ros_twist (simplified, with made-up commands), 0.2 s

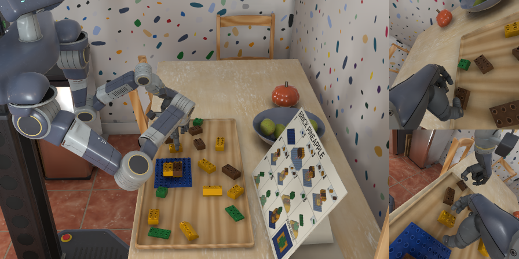R 434 121 801, 0 0 -100, -15 99 0, 62, tips 15 8 124, 23 85 126, 6 85 125, -10 40 66, -22 39 58. L 422 321 791, -1 0 -100, -86 -50 0, 20, tips 17 -23 107, 17 -71 108, 6 -43 74, -10 -40 66, -21 -39 60. Base. Camera 512 -1270 1734, 0 84 -54, 100 -1 -2

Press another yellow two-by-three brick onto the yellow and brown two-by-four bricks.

right_twist: {linear: {x: 0.013, y: 0.074, z: -0.037}, angular: {x: -0.01, y: 0.00, z: 0.04}}
right_gripper: {position: 0.063}
right_thumb: {thumb_x: 0.000, thumb_y: 0.000, thumb_z: 0.000}
right_index: {index_x: 0.000, index_y: 0.000, index_z: 0.000}
right_middle: {middle_x: 0.000, middle_y: 0.000, middle_z: 0.000}
right_ring: {ring_x: 0.000, ring_y: 0.000, ring_z: 0.000}
right_little: {little_x: 0.004, little_y: -0.001, little_z: 0.005}
left_twist: {linear: {x: 0.000, y: 0.000, z: 0.000}, angular: {x: 0.00, y: 0.00, z: 0.00}}
left_gripper: {position: 0.020}
left_thumb: {thumb_x: 0.000, thumb_y: 0.000, thumb_z: 0.000}
left_index: {index_x: 0.000, index_y: 0.000, index_z: 0.000}
left_middle: {middle_x: 0.000, middle_y: 0.000, middle_z: 0.000}
left_ring: {ring_x: 0.000, ring_y: 0.000, ring_z: 0.000}
left_little: {little_x: 0.000, little_y: 0.000, little_z: 0.000}
cmd_vel: {linear: {x: 0.000, y: 0.000}, angular: {z: 0.00}}
